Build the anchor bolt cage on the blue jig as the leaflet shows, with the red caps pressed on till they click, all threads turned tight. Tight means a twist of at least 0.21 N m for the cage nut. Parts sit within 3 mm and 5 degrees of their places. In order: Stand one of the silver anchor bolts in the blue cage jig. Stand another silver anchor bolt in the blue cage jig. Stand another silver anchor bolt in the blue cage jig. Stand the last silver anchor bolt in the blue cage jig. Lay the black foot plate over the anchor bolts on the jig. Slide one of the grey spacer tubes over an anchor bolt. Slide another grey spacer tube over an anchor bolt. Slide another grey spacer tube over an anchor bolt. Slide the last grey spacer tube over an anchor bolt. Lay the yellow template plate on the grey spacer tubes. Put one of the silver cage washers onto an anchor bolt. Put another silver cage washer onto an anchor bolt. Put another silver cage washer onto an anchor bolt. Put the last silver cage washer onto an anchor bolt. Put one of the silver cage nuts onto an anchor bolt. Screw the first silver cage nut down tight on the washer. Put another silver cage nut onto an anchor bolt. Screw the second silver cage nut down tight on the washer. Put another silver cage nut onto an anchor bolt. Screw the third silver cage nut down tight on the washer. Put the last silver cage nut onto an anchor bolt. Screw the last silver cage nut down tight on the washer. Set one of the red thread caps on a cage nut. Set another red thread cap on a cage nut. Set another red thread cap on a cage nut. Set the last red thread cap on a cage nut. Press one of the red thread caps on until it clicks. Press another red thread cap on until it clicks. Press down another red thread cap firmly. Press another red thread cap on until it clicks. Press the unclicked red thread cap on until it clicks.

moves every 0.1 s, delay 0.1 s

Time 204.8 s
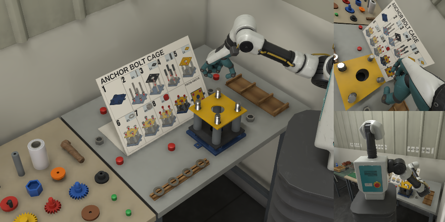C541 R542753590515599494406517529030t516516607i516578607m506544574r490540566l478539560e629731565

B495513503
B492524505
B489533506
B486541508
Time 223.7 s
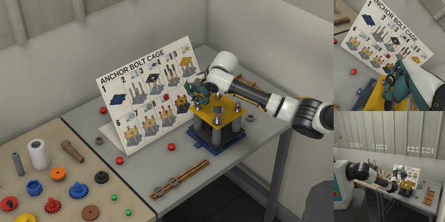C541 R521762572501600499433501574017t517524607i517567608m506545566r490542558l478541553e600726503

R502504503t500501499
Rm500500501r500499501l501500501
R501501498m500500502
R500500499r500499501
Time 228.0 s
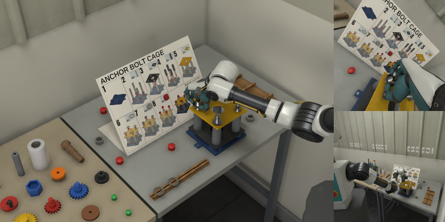C541 R521771573499600501433498574017t516524607i518567608m506544565r490542559l479540553e599727502

Rt499500500i500499500
Rt500498500i500502500
Rt499495500i500504500
Rt498491501i499511500m500500502r500500502l500500502
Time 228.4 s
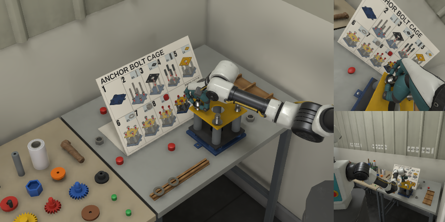C541 R521771573499600501433498574020t516522607i517569608m506544565r490542559l479540553e599727502

Rt499493500i499509500m500498505l500499504
Rt500497500m500498506
Rt501500500i499501500m500498507r500500502l500499504
Rt501500500m500500506l500500502
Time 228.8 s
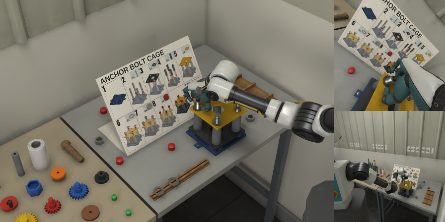C541 R521770573499600502433498574030t515515607i516578608m506542568r490542561l479539557e599727502

Rm500501507r500500502l500500502
R501497499m500502507r500500502
R501489499m500503507
R499481495m500504507r500500502
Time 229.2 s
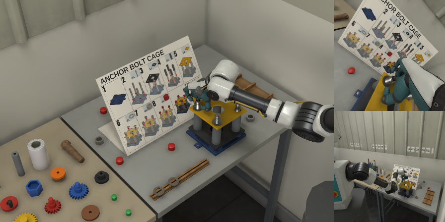C541 R522769573499600502433498574030t516515607i516578608m506543576r490542564l478539559e600727502

R496475489m500502502r500499501
R492477476500501500500m500500497r500499501
R486485461m500499496
R482494449m500499497r500499501
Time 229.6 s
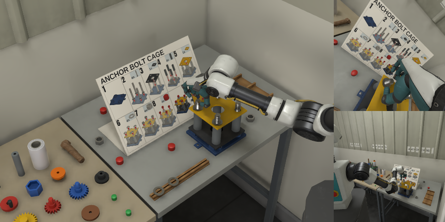C541 R518762565499600502433498575031t516515607i516578608m506544576r490541565l478539560e600729500

R480497445500501500500
R480500445
R480502446499501499500
R480508447
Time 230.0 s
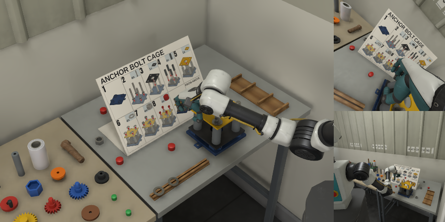C541 R512762547499600502434498575030t516515607i516578608m506544575r490540566l478539560e597735491

R480515448
R483526451500501500500
R485534457
R488541464500501500500
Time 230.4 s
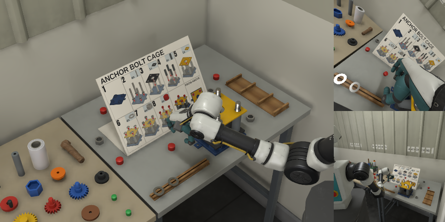C541 R504769528500600501435499576030t516515607i516578608m506544575r490540566l478539560e590741475

R489546470499501500500
R492545475
R493541479
R495532483500500500500
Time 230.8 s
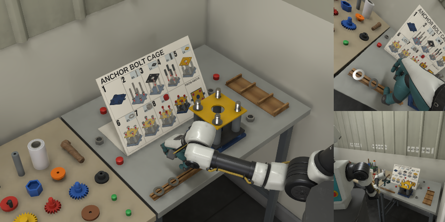C541 R500789516500600500436500577030t516515607i516578608m506544575r490540566l478539560e588744461

R496523487
R498513491
R499506495
hold
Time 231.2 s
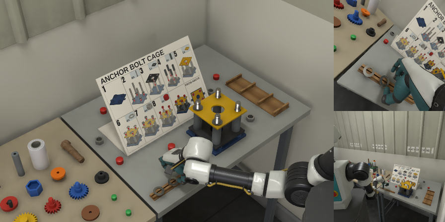C541 R499796513501600500436500577030t516515607i516578608m506544575r490540566l478539560e587744459

hold
hold
R501507499500501500500
R501516499
R501518498
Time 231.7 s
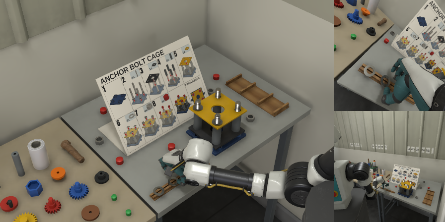C541 R499799512501600500437501577030t516515607i516578608m506544575r490540566l478539560e586744458

R500514499
R500507499
R501503499
hold
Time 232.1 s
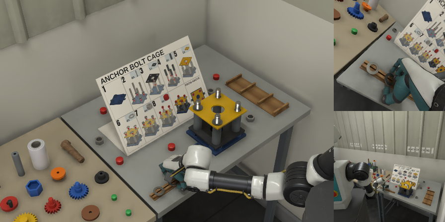C541 R499803512500600500437500577030t516515607i516578608m506544575r490540566l478539560e586744459

hold
hold
Rt501504499i501495500
Rt501506500i500499500
Rt500503499i500497499m500500498r500500498l501500499
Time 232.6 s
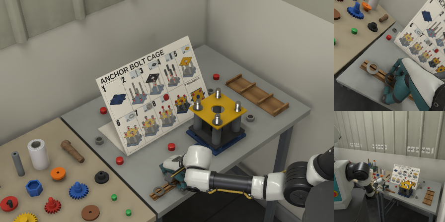C541 R499804512500600500437500577027t516518607i516576608m506544575r490540566l478539560e586744458

Rt500504500i500495500m500500499r499500500l501500500
hold
Ri501495500m500500501r500500501
Ri500499500
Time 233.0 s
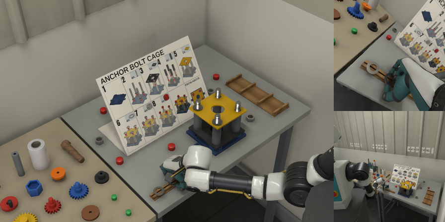C541 R499804512500600500437500577021t516522607i517571608m506544574r490540566l479539559e586744458

Rt500499499i500498499m500500499r500500499
R500498499t500500499i500498499m500500497r500500497l500500498
R500496499t501502499i501496499
R500494499t500503499m500500497r500500497l500500497
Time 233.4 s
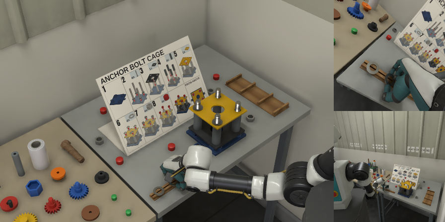C541 R499803512500600500437500577020t517522606i517569607m506544572r490540564l479539558e586744459

R501492499t500503500i500497500m500500497r500500497
R501489499t500503500i500497500m500500497r500500497l501501498
R501483499t500503499i500496499m500500497r500501498l501501498
R500476499t501504499m500500497r500501498l500501498
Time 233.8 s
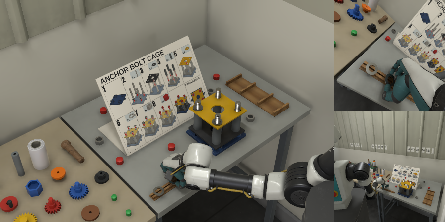C541 R499800512500600500437500577018t517523607i517568608m506544568r490540561l479540555e587744458

R500467499t500503499
R500458499
R500449499500499500500i501495499r500501499l500500499
R500442500
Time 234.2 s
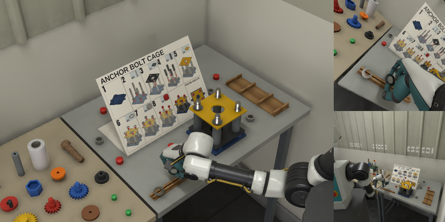C541 R499788512500600500437500577017t517524607i517568608m506544566r490541559l478540554e587744458

R502439502t500503498
R505441507m500501499r500501499
R511447517500499500500
R517454529t500503499i501495498
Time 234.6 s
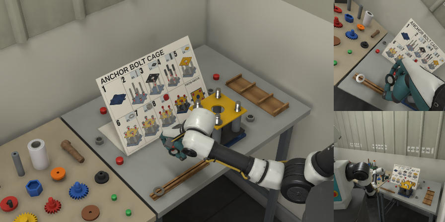C541 R500766514500600500436500577017t517524607i517568608m506545565r490542558l478540553e584743461

R523469539
R527480546
R529491549500499499500
R530496550
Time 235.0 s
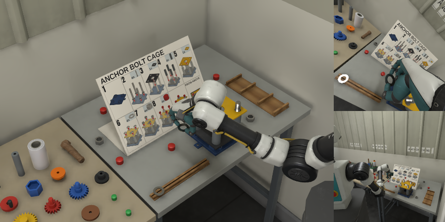C541 R509755530500600500435500576018t517524607i518568608m506545565r490542558l478540553e589740476

R529498550
R530498551
R529498550
R530497551500499500500
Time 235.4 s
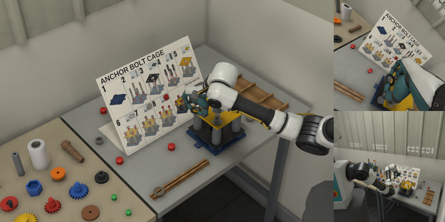C541 R520755550501600500434501576018t517524607i518568608m506545565r490542558l478540553e602734495

R529498550
R529498550
R529501549
R528503548501499500500
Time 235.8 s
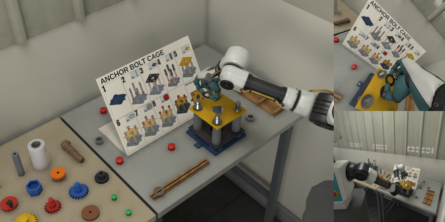C541 R531755570501600499434501575018t517524607i518568608m506545565r490542558l478540553e613723508

R525508543
R521511535
R515514525
R510514515
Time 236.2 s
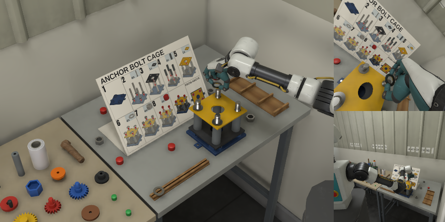C541 R540759587501600499433501574018t517524607i518568608m506545565r490542558l478540553e616716514

R504510506
R501506501
R500502499
R501501498
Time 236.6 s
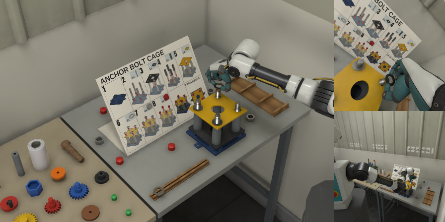C541 R541764590501600500433501574018t517524607i518568608m506545565r490542558l478540553e614717514

R501500498
hold
hold
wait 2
R500499498501500501500
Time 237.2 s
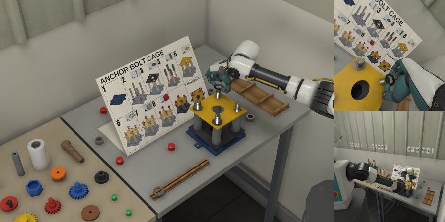C541 R541764590501600500433501574018t517524607i518568608m506545565r490542558l478540553e614717513

R499500497502500501500
R499501497
hold
R501500498
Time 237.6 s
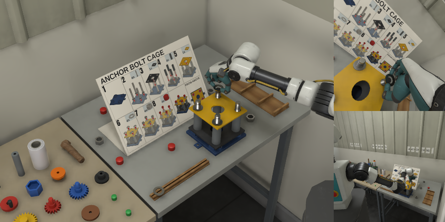C541 R541765589500600502433499574018t517524607i518568608m506545565r490542558l478540553e614718513

R501500498
R501502499
R500502499
hold
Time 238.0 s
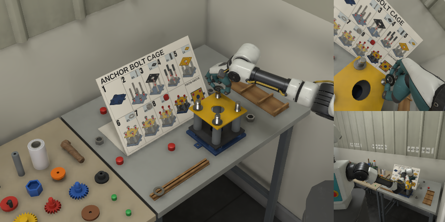C541 R541766589500600502433499574018t517524607i518568608m506545565r490542558l478540553e614718513

hold
hold
R501503498500500501500
R501507498501500502500
R500510498
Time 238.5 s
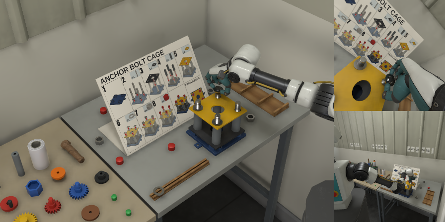C541 R541767589499600502433498574018t517524607i518568608m506545565r490542558l478540553e614718512

R500509498
R500506498
hold
Rt500502499l500501499
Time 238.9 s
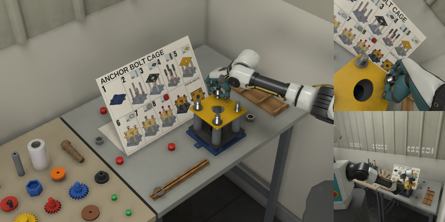C541 R541771589498600502433497574018t517524607i518568608m506545564r490542558l478540553e614720511

R501499499i500496498m500499501
Rr500500501l501500501
Rm500499502
Ri501495498m500500501
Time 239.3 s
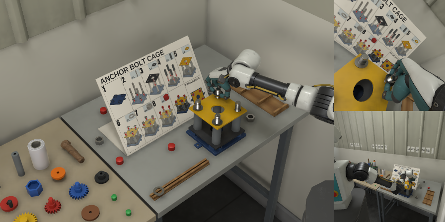C541 R541771589498600502433497574017t517524607i517568608m506544565r490542559l479541553e614720511

Rt500501499i500497499l500500499
Rt499500500i500500501m500501500r500500499
Rt500498500i500502500
Rt500495500i500504500
Rt499491501i499510499m500500502r500500502l500500502
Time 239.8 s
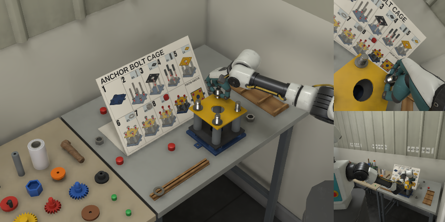C541 R541771589498600502433497574019t517523607i517569609m506545565r490542558l478541553e614720511

Rt499494500i499508499m500501504r500498503
Rm500499508r500497504l501498503
Rr500498504l501498503
Rm500499507r500500502l500498503
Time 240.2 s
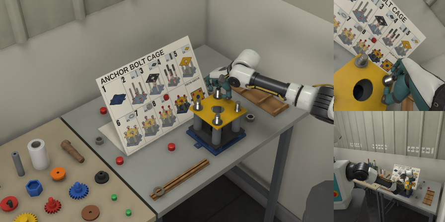C541 R541771589498600503433497574031t516515607i516578607m506544568r491540562l479539555e614720511

Rm500500507r500500502l500500502
R500496499m499500508r500500502l500500502
R500488499m499501509
R498477497m499501508
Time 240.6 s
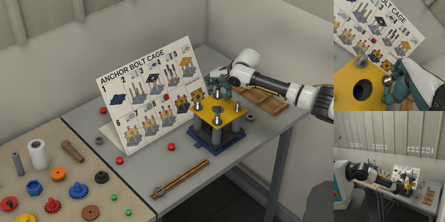C541 R541770589498600503433497574030t516515607i516578607m506543573r491539564l479539558e614720511

R495467492m500501502r499501501l500501501
R489466480m501500496
R480472465m501500495
R472483453499500500500m500500496
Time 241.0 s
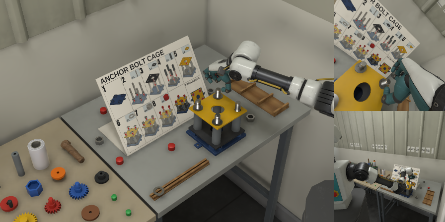C541 R539760587498600503433497574031t516515607i516578607m506544578r490540566l479539559e617717514

R467490448499501500500
R466496447
R466498447
R467499447
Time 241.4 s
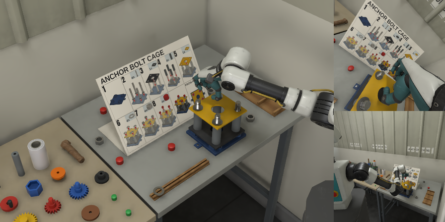C541 R526756566499600502434498575031t516515607i516578607m506544574r490540566l478539560e610727504

R467498446
R467498446499501499500
R467498446
R466500446
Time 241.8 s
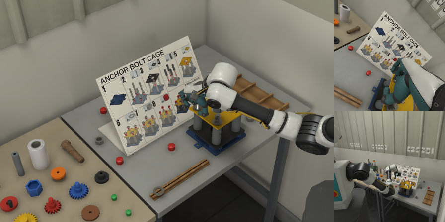C541 R515756548499600502434498575031t516515607i516578607m506544574r490540566l478539560e599734493

R467504447
R469512449
R471521452500501500500
R474532457
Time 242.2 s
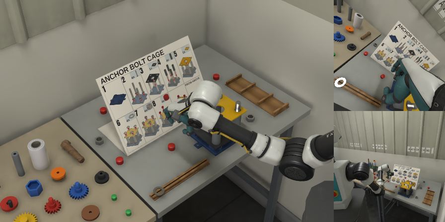C541 R502758528499600501435499576031t516515607i516578607m506544574r490540566l478539560e585739474

R477541462
R481548468499500500500
R484551472
R487550476
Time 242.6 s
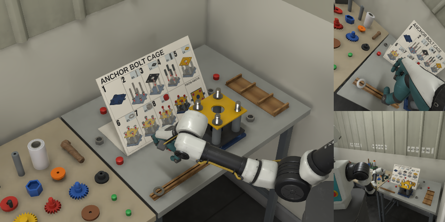C541 R493773513500600501435500576031t516515607i516578607m506544574r490540566l478539560e580741459

R489545479500501500500
R491536483
R493526487
R496516492
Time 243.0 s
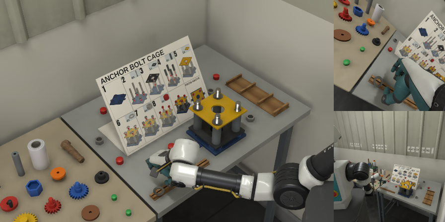C541 R488793504501600500436500577031t516515607i516578607m506544574r490540566l478539560e577740453

R498507496
hold
hold
hold
